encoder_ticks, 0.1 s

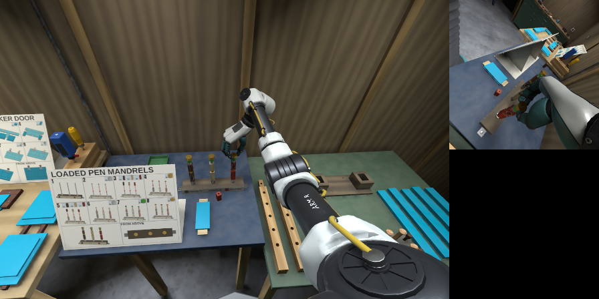R joints 51 31 52 59 -105 -84, 537 -406 1006, 1 1 -100, 25 97 1, 17, tips 15 31 124, 23 62 125, 6 63 126, -10 42 56, -22 42 51. Torso joints 447. Base. Head -33 41. Camera 63 -52 1557, 63 -41 -67, -55 -84 0
2625,2399,2643,2714,849,1091,17,15,31,124,23,62,125,6,63,126,-10,42,56,-22,42,51,447,0,0,2048,1670,2520

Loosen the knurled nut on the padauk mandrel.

2616,2400,2660,2715,856,1115,2,14,41,121,22,57,124,6,57,123,-10,43,56,-22,42,51,447,0,0,2048,1672,2520
